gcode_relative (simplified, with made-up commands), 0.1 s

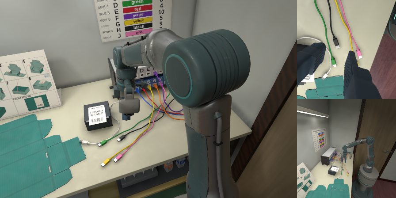R 448 154 157, -13 11 -98, -99 2 14, 38. Base. Camera -94 175 724, 73 -15 -67, -22 -97 -2

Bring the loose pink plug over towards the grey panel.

G91 G1 X-11.0 Y8.2 Z-6.3 A-0.1 B-0.2 C3.7 S38.3
